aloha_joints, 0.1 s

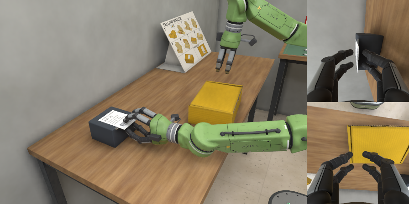R joints -16 -12 69 65 117 149 39, 505 -84 159, 14 1 -99, -9 100 0, 22, tips 18 -19 147, 18 19 147, -18 19 147, -18 -19 147. L joints 18 10 -1 71 105 -25 -95, 703 302 76, 99 -6 -9, -9 0 -100, 21, tips 18 19 147, 18 -19 147, -18 -19 147, -18 19 147. Torso joints 683. Base. Camera 308 828 512, 44 -76 -48, -88 -48 -5
[0.310, 0.183, -0.011, 1.240, 1.834, -0.432, -1.659, 0.17, 0.018, 0.019, 0.147, 0.018, -0.019, 0.147, -0.018, -0.019, 0.147, -0.018, 0.019, 0.147, -0.278, -0.215, 1.199, 1.129, 2.038, 2.607, 0.677, 0.17, 0.018, -0.019, 0.147, 0.018, 0.019, 0.147, -0.018, 0.019, 0.147, -0.018, -0.019, 0.147, 0.683, 0.000, 0.000, 0.000]

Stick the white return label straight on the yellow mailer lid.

[0.311, 0.177, -0.002, 1.244, 1.809, -0.430, -1.638, 0.09, 0.018, 0.013, 0.147, 0.018, -0.014, 0.147, -0.018, -0.014, 0.147, -0.018, 0.014, 0.147, -0.284, -0.212, 1.241, 1.059, 2.077, 2.562, 0.424, 0.14, 0.018, -0.016, 0.146, 0.018, 0.014, 0.146, -0.018, 0.015, 0.146, -0.018, -0.014, 0.146, 0.683, 0.000, 0.000, 0.000]
